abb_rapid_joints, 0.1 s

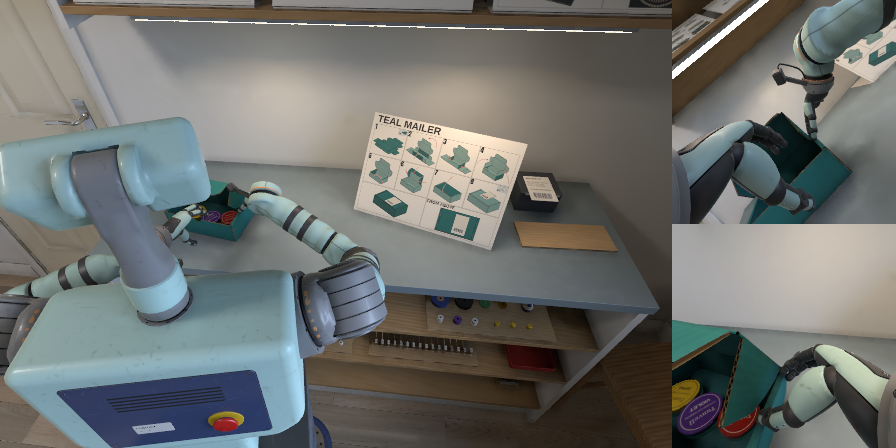R joints 46 21 -38 93 36 -78 118, 587 -11 77, 25 62 -74, 90 -43 -5, 50, tips 13 8 105, 18 70 105, 4 72 105. L joints 32 53 -46 132 16 -61 77, 459 98 115, 50 -26 -82, -74 36 -57, 65, tips 13 -1 105, 18 -78 105, 3 -78 105. Torso joints 275. Base. Camera -270 -193 820, 70 -7 -71, -11 -99 -1
T_ROB_R: MoveAbsJ [46.4,21.1,-38.1,93.2,36.0,-78.2,118.5], vmax, fine, tool0;
T_ROB_R: g_MoveTo 50.1;
T_ROB_R: Set_thumb [13.3,8.3,105.1];
T_ROB_R: Set_index [17.5,70.5,105.2];
T_ROB_R: Set_middle [4.0,71.7,105.3];
T_ROB_L: MoveAbsJ [32.3,52.6,-46.2,132.3,16.4,-61.0,77.0], vmax, fine, tool0;
T_ROB_L: g_MoveTo 64.8;
T_ROB_L: Set_thumb [12.5,-0.7,104.8];
T_ROB_L: Set_index [18.0,-78.2,105.3];
T_ROB_L: Set_middle [3.1,-78.1,105.2];
Set_torso [275.0];
Set_base [0.0,0.0,0.0];

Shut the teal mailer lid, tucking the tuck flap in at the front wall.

T_ROB_R: MoveAbsJ [46.1,20.9,-38.8,92.5,34.7,-77.3,118.2], vmax, fine, tool0;
T_ROB_R: g_MoveTo 51.9;
T_ROB_R: Set_thumb [2.0,6.9,104.4];
T_ROB_R: Set_index [16.9,70.7,105.0];
T_ROB_R: Set_middle [4.0,70.6,105.3];
T_ROB_L: MoveAbsJ [37.0,54.7,-46.6,132.2,25.7,-63.6,75.7], vmax, fine, tool0;
T_ROB_L: g_MoveTo 49.8;
T_ROB_L: Set_thumb [12.5,-9.3,104.8];
T_ROB_L: Set_index [18.0,-67.6,105.3];
T_ROB_L: Set_middle [3.0,-68.0,105.2];
Set_base [0.0,0.1,0.0];
